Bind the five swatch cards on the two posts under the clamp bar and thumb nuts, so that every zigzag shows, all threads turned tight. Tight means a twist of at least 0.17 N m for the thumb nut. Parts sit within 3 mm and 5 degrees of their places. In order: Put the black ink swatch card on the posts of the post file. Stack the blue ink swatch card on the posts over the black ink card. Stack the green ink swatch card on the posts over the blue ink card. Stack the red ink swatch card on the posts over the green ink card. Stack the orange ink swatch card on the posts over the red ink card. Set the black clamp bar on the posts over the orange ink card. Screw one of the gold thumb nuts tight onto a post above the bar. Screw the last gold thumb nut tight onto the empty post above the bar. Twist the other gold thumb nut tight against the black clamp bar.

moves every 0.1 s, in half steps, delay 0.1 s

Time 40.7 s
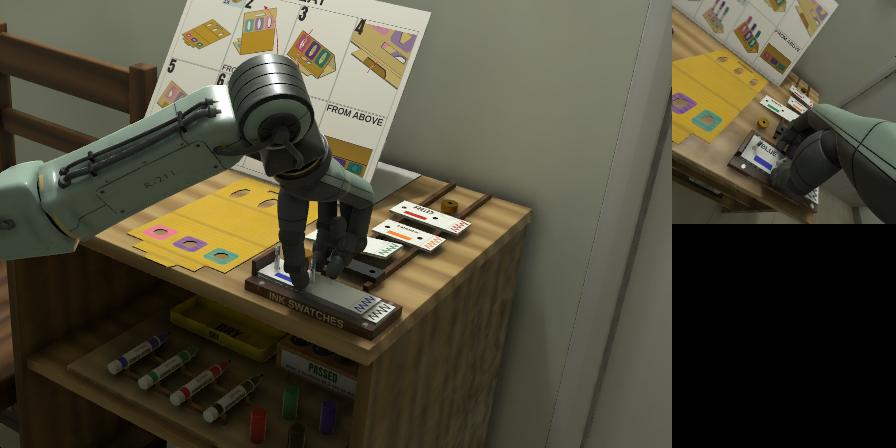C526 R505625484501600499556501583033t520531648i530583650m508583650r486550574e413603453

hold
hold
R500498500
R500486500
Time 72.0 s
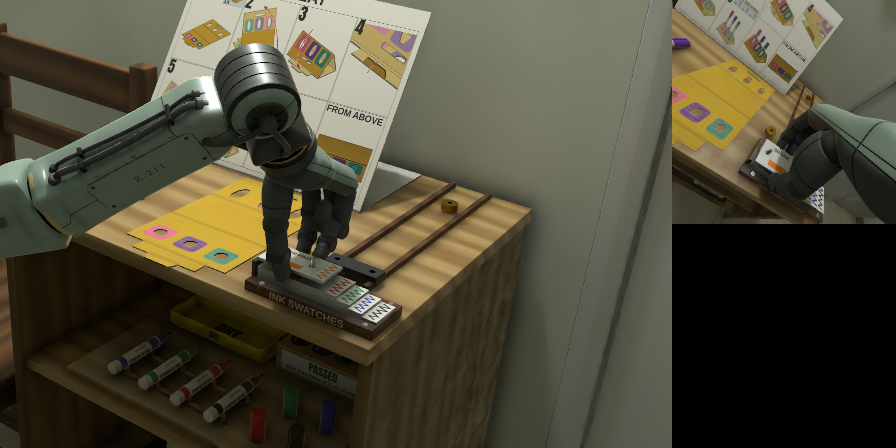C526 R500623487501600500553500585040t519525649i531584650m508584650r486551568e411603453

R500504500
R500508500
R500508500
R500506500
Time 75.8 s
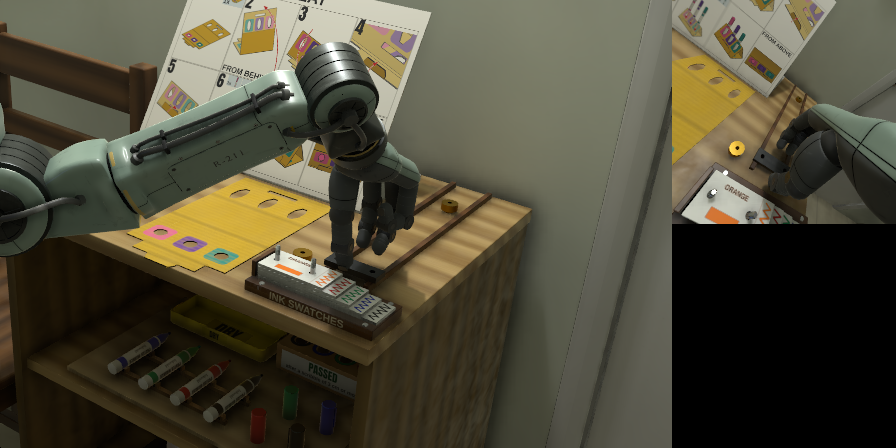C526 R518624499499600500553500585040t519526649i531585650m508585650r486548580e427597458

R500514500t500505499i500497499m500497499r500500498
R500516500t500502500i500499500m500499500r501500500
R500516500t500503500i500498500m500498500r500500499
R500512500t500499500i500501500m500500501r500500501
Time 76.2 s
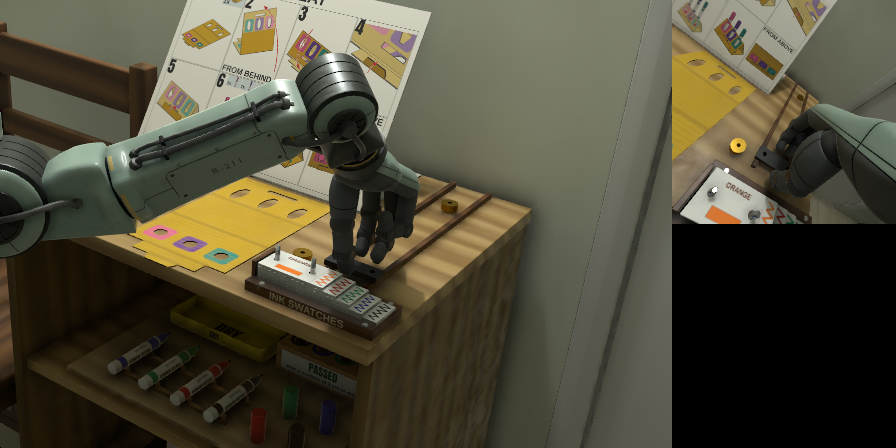C526 R518627499499600500554500584033t519530648i531582650m508582650r487548579e426597458

R500510500
Rt500499500i500501500
Rm500500499
hold
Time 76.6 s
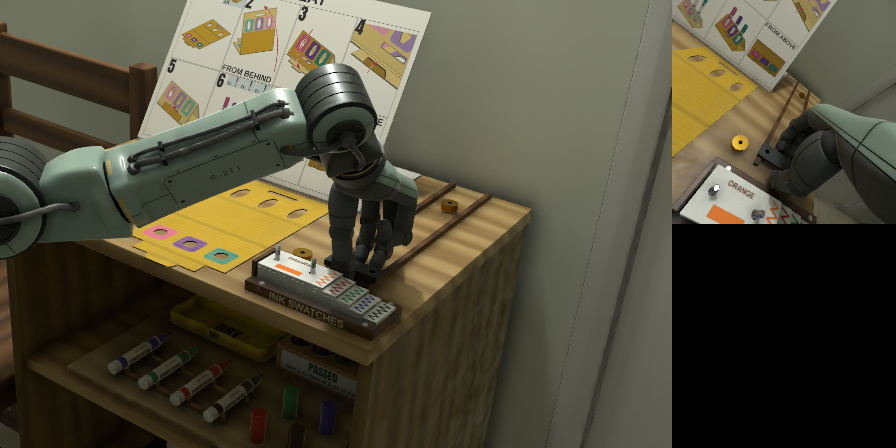C526 R518629499499600500553500584034t519530648i531582650m508582650r487548580e426598457

hold
Rt500503500i500497500m500496500
Rt500505500i500495500
Ri500495500m500496500
Rt500504500i500495500m500495500
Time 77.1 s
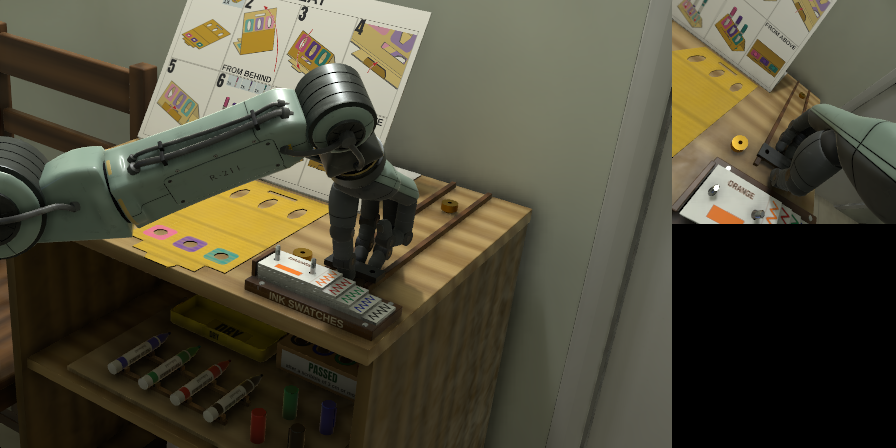C526 R518629499500600500554500584027t520533649i531579650m508579650r487548580e426598457

Rt500504500i500495500
Ri500495500m500496500
Rt500501500i500499500m500499500
Rt500506498i499498499m500498499r500500499
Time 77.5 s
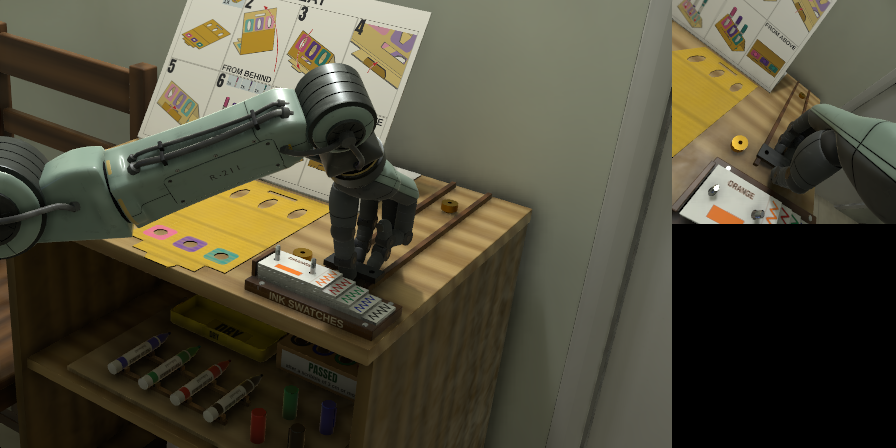C526 R518629499500600500554500584021t519535649i531575650m508575650r487548580e426598457

Rt501512497i499496498m500495498r500500496
Rt501516496i499493498m500493497
Rt501514496i499493498r500500496
Rt501515496i499492498m499492497r500500497
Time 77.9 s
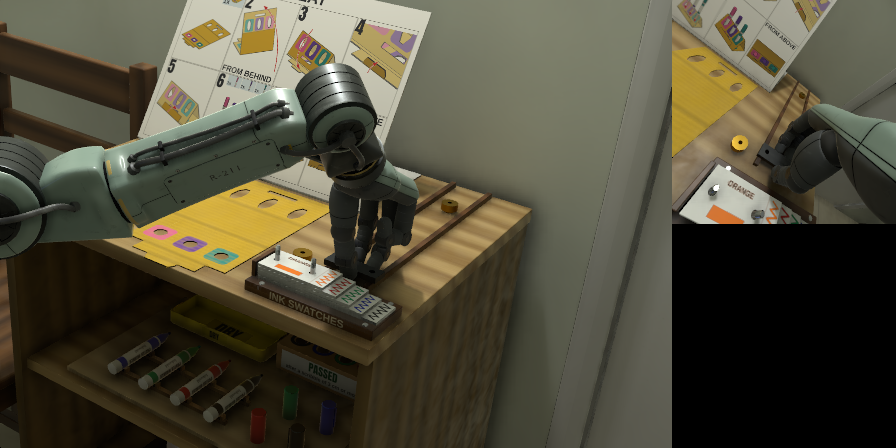C526 R518629499500600500554500584019t520537648i531575650m508575650r487548576e426598457

Rt501514496r500500497
Rr500500497
Rr500501497
R500494500
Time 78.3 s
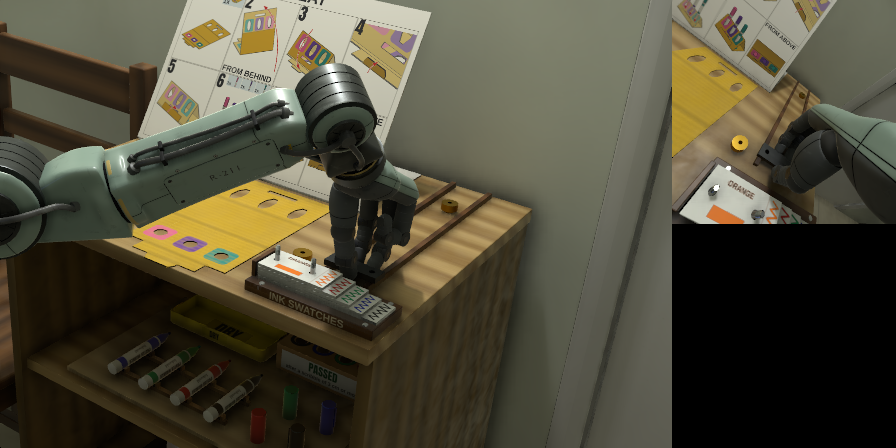C526 R518629499499600500554500584019t520537648i531575650m508575650r487548572e426598457

R500482500r500501497
R498466499
R497450498
R485440491r500501498
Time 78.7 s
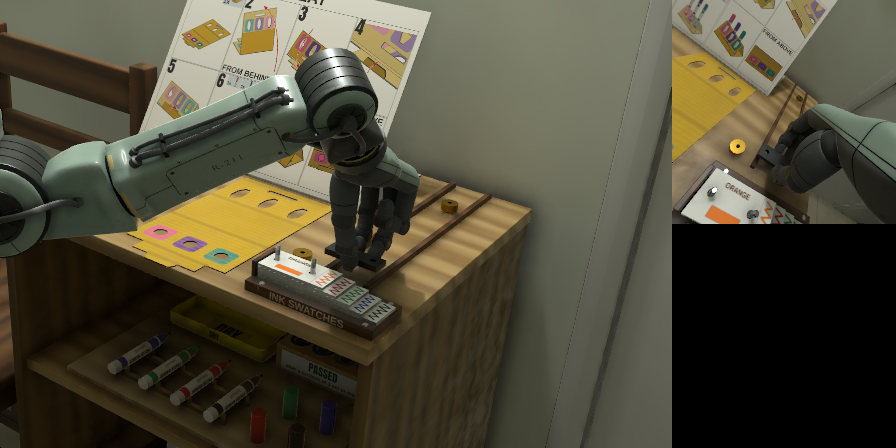C526 R518624498500600500553500584019t520537648i531575650m508575650r487550569e427597458

R463438477500498500500
R444454465
R432478458501498503500
R437500461r500501500
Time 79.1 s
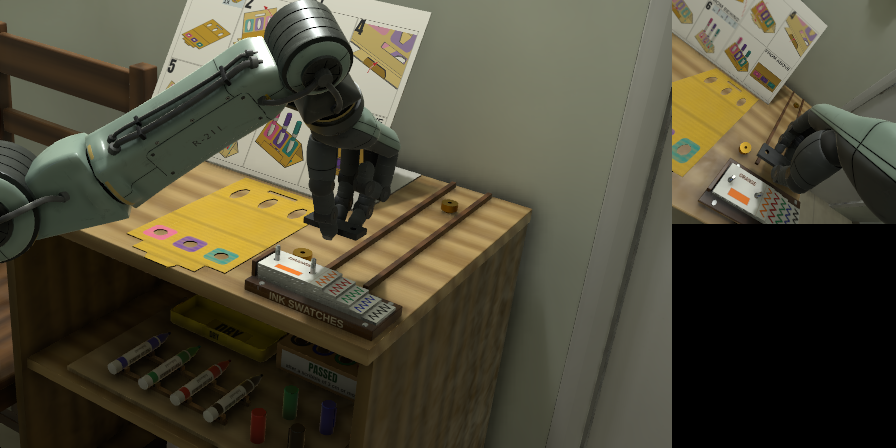C526 R509612493500600501553499585019t520537648i531575650m508575650r487551567e425598456

R452516471
R471522482
R488520493
R497512498
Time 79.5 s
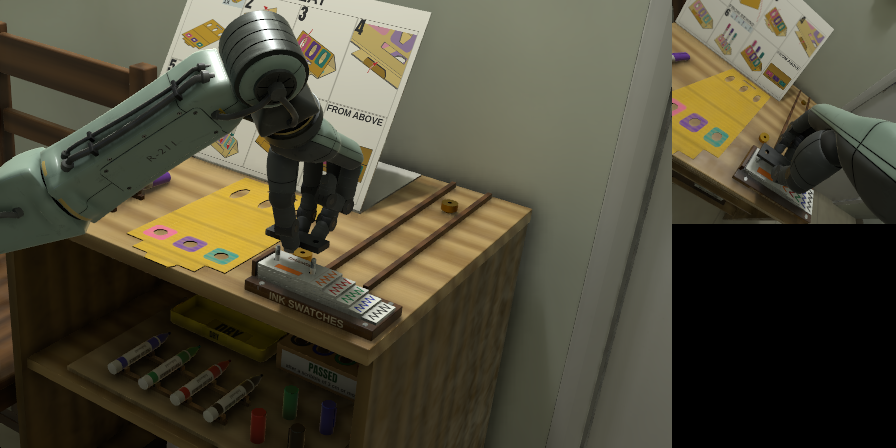C526 R500615487500600501552499585019t520537648i531575650m508575650r487551567e416602453

R500506500
R500502500
hold
hold
R500502500500498500500
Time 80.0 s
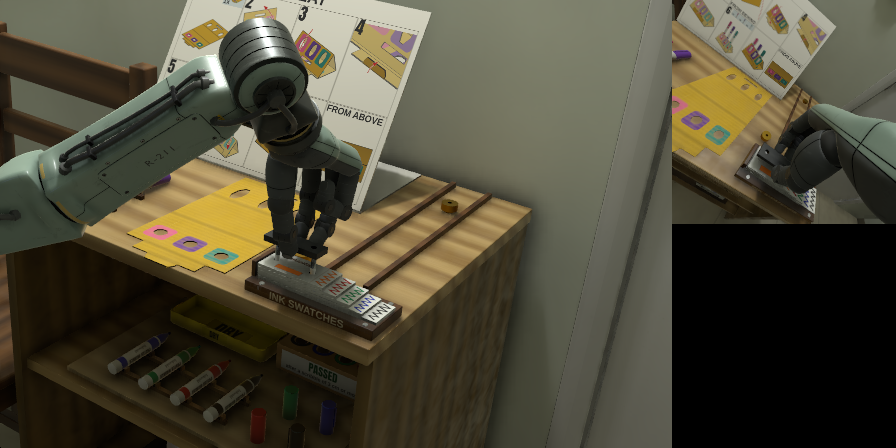C526 R500617487499600501552500585019t520537648i531575650m508575650r487551567e415602453

R500506500500496500500
R501510498
R500510500
R500506500
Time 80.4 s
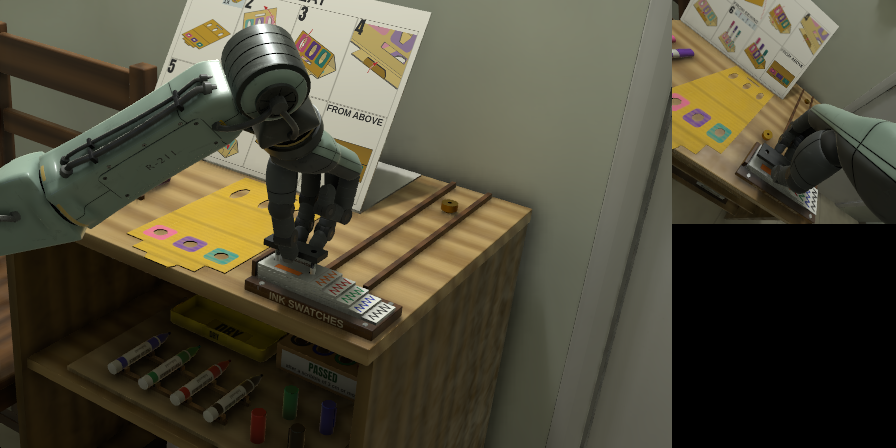C526 R500618487499600501551500586019t520537648i531575650m508575650r487551567e415602453

hold
hold
R502504501500502500500
R502508501
R500510500
